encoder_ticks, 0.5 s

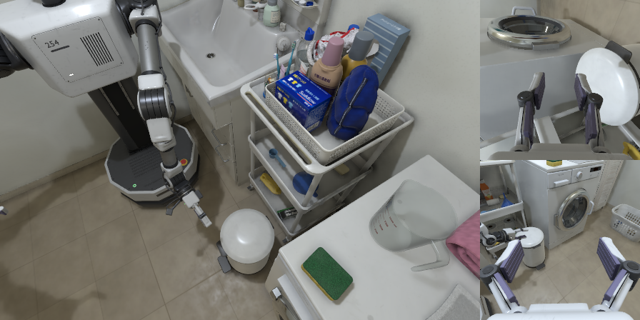R joints 139 51 104 66 -45 27, 602 -345 934, 61 75 -25, 79 -61 10, 96. L joints 76 -18 64 -148 -55 78, 693 109 545, 89 15 -44, -43 -7 -90, 41. Torso joints 544. Camera 1046 100 1473, -49 24 -84, 50 87 -4
3633,2629,3227,2794,1542,2355,96,2913,1840,2773,369,1419,2939,41,544

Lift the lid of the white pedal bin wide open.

3640,2630,3228,2788,1545,2362,96,2919,1838,2782,370,1417,2942,41,490
